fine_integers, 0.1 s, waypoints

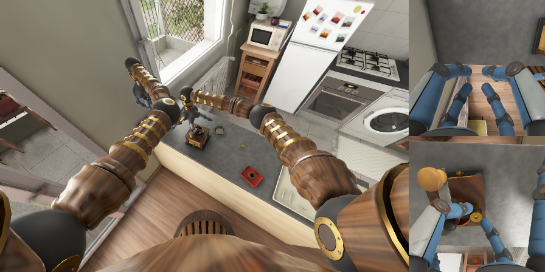R 744 63 1069, 0 0 -100, 97 22 0, 29, tips 0 -24 179, 140 0 163, 0 24 179, -146 0 158. L 855 338 1172, 0 0 -100, 22 -98 0, 34, tips 0 27 178, 27 0 178, 0 -27 179, -27 0 179. Base. Camera 113 -2 1866, 56 -2 -83, -4 -100 0
74372,6344,106919,19565,24574,-42,2888,0,-2434,17858,14018,-27,16262,-44,2414,17897,-14598,-3,15759,85526,33833,117160,31216,3405,41,3425,0,2691,17835,2660,-34,17836,29,-2693,17853,-2696,14,17874,0,0,0

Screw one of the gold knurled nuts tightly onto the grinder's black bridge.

74409,6298,106956,19800,24383,-51,1954,0,-2034,17858,14578,-27,15699,-44,1914,17897,-14571,-3,15777,85547,33783,117165,31222,3406,37,3455,0,2610,17831,2672,-33,17833,43,-2756,17862,-2859,10,17876,-51,-43,-2
